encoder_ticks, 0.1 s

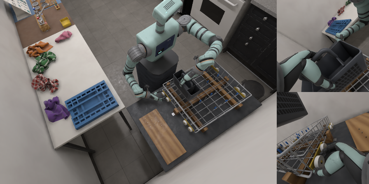R joints -17 12 18 128 100 -83 52, 322 -213 918, 5 94 -34, 98 -12 -17, 42, tips 12 12 104, 20 66 105, 6 67 105. L joints 97 23 -51 77 129 -93 7, 439 -118 1170, 0 0 -100, 11 99 0, 70, tips 12 2 104, 20 -81 105, 5 -81 106. Torso joints 277. Base. Camera 714 -620 2101, -41 20 -89, 60 79 -10
1850,2182,2248,3509,3188,1100,2637,42,12,12,104,20,66,105,6,67,105,3151,2307,1471,2927,3519,986,2129,70,12,2,104,20,-81,105,5,-81,106,277,0,0,2048

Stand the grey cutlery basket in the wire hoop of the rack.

1847,2197,2262,3499,3211,1100,2627,41,12,13,104,20,65,105,5,67,106,3152,2306,1471,2926,3519,986,2130,55,14,-24,104,19,-69,106,5,-69,105,277,0,0,2048
